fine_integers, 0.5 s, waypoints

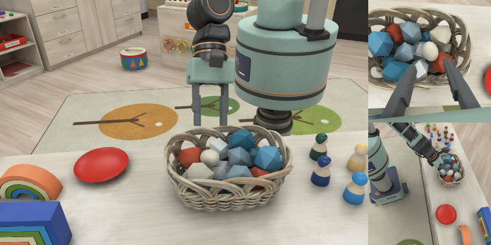R 422 514 128, 14 53 -84, 98 2 18, 43. Camera 558 990 450, -15 -83 -53, -98 20 -4
42232,51419,12828,-18916,-20377,-7271,4291

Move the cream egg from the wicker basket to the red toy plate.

43370,55022,6881,-18403,-19773,-6020,4292
